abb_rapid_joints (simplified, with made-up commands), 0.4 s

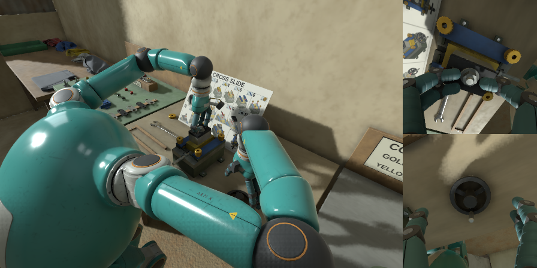R joints 106 118 -69 138 -70 85 -26, 326 -349 929, 0 0 -100, -32 -95 0, 126, tips 0 -75 146, 12 72 147, -12 72 147. L joints 134 28 -71 91 -72 96 -66, 402 -99 997, 1 0 -100, -94 -34 -1, 25, tips 0 22 129, 12 -20 131, -12 -21 131. Torso joints 378. Base. Camera -59 -533 1453, 58 54 -61, 69 -72 2
T_ROB_R: MoveAbsJ [105.8,118.4,-68.9,138.2,-69.5,84.8,-26.0], v10, fine, tool0;
T_ROB_R: g_MoveTo 126.1;
T_ROB_R: Set_thumb [0.0,-75.4,145.8];
T_ROB_R: Set_index [11.5,72.2,146.7];
T_ROB_R: Set_middle [-11.5,72.3,146.8];
T_ROB_L: MoveAbsJ [133.9,28.1,-70.5,90.6,-72.2,96.4,-66.3], v10, fine, tool0;
T_ROB_L: g_MoveTo 25.4;
T_ROB_L: Set_thumb [0.0,21.9,129.2];
T_ROB_L: Set_index [11.5,-20.5,130.8];
T_ROB_L: Set_middle [-11.5,-20.7,130.8];
Set_torso [378.5];
Set_base [0.0,0.0,0.0];

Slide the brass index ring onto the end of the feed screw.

T_ROB_R: MoveAbsJ [105.8,118.2,-68.8,138.2,-69.5,84.9,-25.8], v10, fine, tool0;
T_ROB_R: g_MoveTo 105.5;
T_ROB_R: Set_thumb [0.0,-62.3,145.3];
T_ROB_R: Set_index [11.5,59.1,146.7];
T_ROB_R: Set_middle [-11.5,59.1,146.8];
T_ROB_L: MoveAbsJ [135.2,34.4,-70.1,92.1,-69.2,98.4,-54.6], v150, fine, tool0;
T_ROB_L: g_MoveTo 47.7;
T_ROB_L: Set_thumb [0.0,32.9,130.2];
T_ROB_L: Set_index [11.5,-32.5,130.8];
T_ROB_L: Set_middle [-11.5,-31.7,130.8];
Set_base [-0.1,-0.2,0.0];
